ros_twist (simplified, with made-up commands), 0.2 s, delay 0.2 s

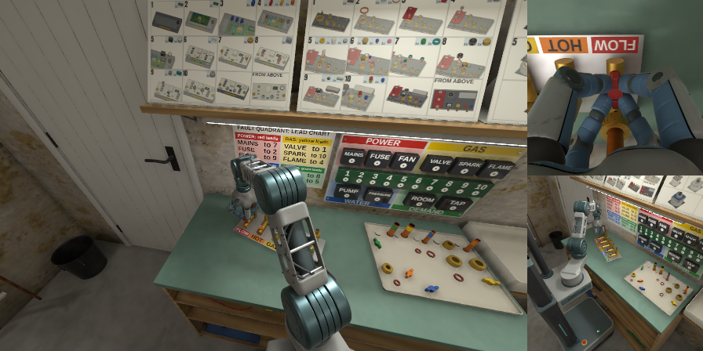R 554 363 84, 0 0 -100, 89 46 0, 12, tips 0 -15 157, 16 0 157, 0 16 156, -16 0 157. Base. Camera 25 180 735, 78 15 -61, 19 -98 0

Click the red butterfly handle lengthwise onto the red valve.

twist: {linear: {x: -0.002, y: 0.000, z: -0.034}, angular: {x: 0.00, y: 0.00, z: 0.00}}
gripper: {position: 0.000}
thumb: {thumb_x: 0.000, thumb_y: 0.000, thumb_z: 0.000}
index: {index_x: 0.000, index_y: 0.000, index_z: 0.000}
middle: {middle_x: 0.000, middle_y: 0.000, middle_z: 0.000}
ring: {ring_x: 0.000, ring_y: 0.000, ring_z: 0.000}
cmd_vel: {linear: {x: 0.000, y: 0.000}, angular: {z: 0.00}}
